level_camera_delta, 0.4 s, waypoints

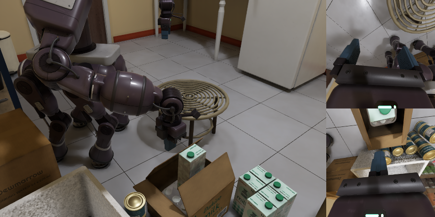R 24 557 644, 0 100 0, 66 0 -75, 0. L 17 426 1515, 0 100 0, -15 0 -99, 94. Camera 997, 0 54 84, 100 0 0

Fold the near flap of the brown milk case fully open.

R500586499 L500500500
